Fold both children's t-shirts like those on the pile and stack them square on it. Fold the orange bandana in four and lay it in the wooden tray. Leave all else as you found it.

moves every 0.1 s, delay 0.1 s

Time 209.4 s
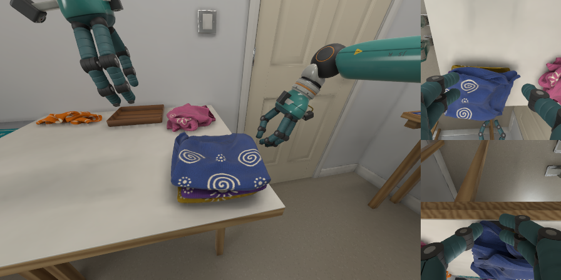C530 R541556347449586499518509402021t500481646i512519647m488518647e604499281 L464513320515598512479491597079t500549646i512452647m488452647e401464261 E488530

R492500499
R491500499
R491499498
R491499498
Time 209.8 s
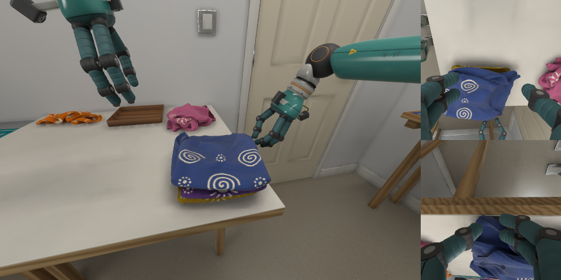C530 R537556346449586499518509402021t500481646i512519647m488518647e602499282 L464513320515598512479491597079t500549646i512452647m488452647e401464261 E488530

R490499498
R489500499
R489500499
R489500498
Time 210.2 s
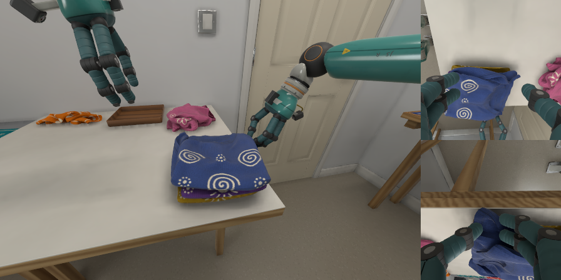C530 R533556346450586499518509402021t500481646i512519647m488518647e601499283 L464513320515598512479491597079t500549646i512452647m488452647e401464261 E488530

R490499498
R492499499
R492499499
R492500499m500501500
